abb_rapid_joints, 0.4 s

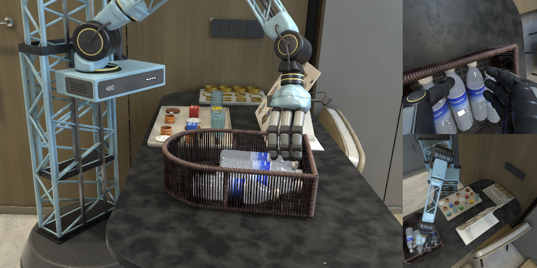R joints -27 47 -33 95 4 32 81, 827 -39 111, 21 -34 -92, 16 -91 38, 66, tips 0 -46 176, 30 44 178, 0 44 178, -30 44 178. Torso joints 439. Base. Camera 1244 -1037 523, -54 77 -33, 81 58 2
MoveAbsJ [-27.4,46.7,-33.1,95.2,4.2,32.3,80.5], vmax, fine, tool0;
g_MoveTo 66.1;
Set_thumb [0.0,-45.7,175.5];
Set_index [30.3,43.6,178.4];
Set_middle [0.0,43.6,178.4];
Set_ring [-30.3,43.6,178.4];
Set_torso [438.8];
Set_base [0.0,0.0,0.0];

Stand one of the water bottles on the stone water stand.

MoveAbsJ [-25.9,48.3,-32.3,94.5,4.6,31.5,79.8], vmax, fine, tool0;
g_MoveTo 66.7;
Set_thumb [0.0,-46.1,175.6];
Set_index [30.3,44.2,177.8];
Set_middle [0.0,44.2,177.8];
Set_ring [-30.3,44.2,177.8];
